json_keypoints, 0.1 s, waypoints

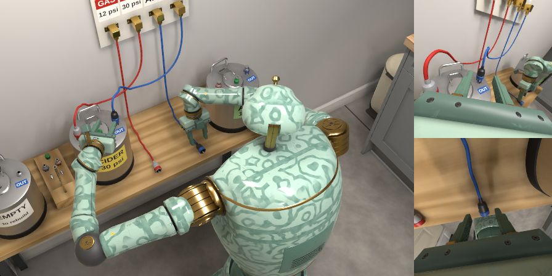R 522 1 62, -27 -1 -96, 3 -100 0, 52. L 573 334 302, 77 -59 -24, -61 -79 -2, 44. Base. Camera -499 566 1591, 52 -31 -79, -50 -86 1
{"right": {"points": [554.0, 2.1, 177.7, 520.9, 37.3, 62.2, 523.2, -34.6, 62.0]}, "left": {"points": [481.2, 405.8, 330.1, 553.8, 309.3, 301.3, 593.1, 359.6, 302.4]}, "base": [0.0, 0.0, 0.000]}

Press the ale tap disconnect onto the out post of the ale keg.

{"right": {"points": [556.5, 2.2, 139.9, 519.1, 37.6, 25.7, 521.1, -34.3, 25.4]}, "left": {"points": [481.5, 405.5, 329.7, 553.9, 308.8, 301.0, 593.2, 359.1, 301.9]}, "base": [-0.4, -0.4, -0.001]}
